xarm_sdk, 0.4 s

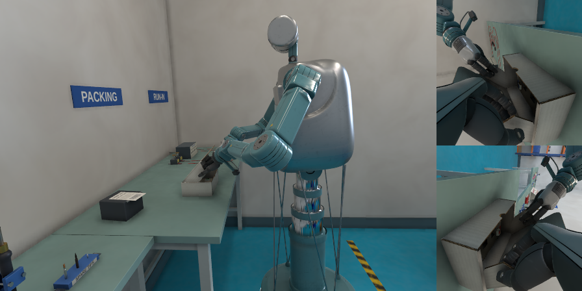R 466 -93 104, 80 0 -60, 2 100 2, 0, tips 14 34 124, 20 47 124, 4 48 125. L 464 93 103, 80 1 -60, -4 100 -3, 24, tips 15 -27 124, 21 -66 125, 4 -66 125. Base. Camera 212 1194 421, 15 -97 -17, -99 -14 -6
right.set_servo_cartesian([465.8, -93.3, 103.8, 177.6, 53.0, 177.2])
right.set_gripper_position(0)
right.move_thumb(14.2, 33.5, 124.0)
right.move_index(20.2, 46.7, 124.4)
right.move_middle(4.3, 48.2, 125.0)
left.set_servo_cartesian([463.6, 92.6, 103.1, -177.5, 53.0, -175.9])
left.set_gripper_position(215)
left.move_thumb(14.8, -26.8, 123.9)
left.move_index(21.0, -66.4, 125.2)
left.move_middle(4.4, -65.9, 124.9)
base.move(0.0, 0.0, 0.0)

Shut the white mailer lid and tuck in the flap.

right.set_servo_cartesian([466.6, -93.7, 102.7, 177.5, 52.9, 177.1])
right.move_thumb(16.3, 42.7, 121.6)
right.move_index(19.8, 41.4, 122.2)
right.move_middle(4.5, 45.0, 123.5)
left.set_servo_cartesian([454.7, 93.0, 109.4, -177.6, 53.0, -175.9])
left.move_thumb(14.6, -27.1, 123.9)
left.move_index(21.1, -66.5, 125.1)
left.move_middle(4.5, -65.4, 125.0)
base.move(0.1, 0.2, 0.0)
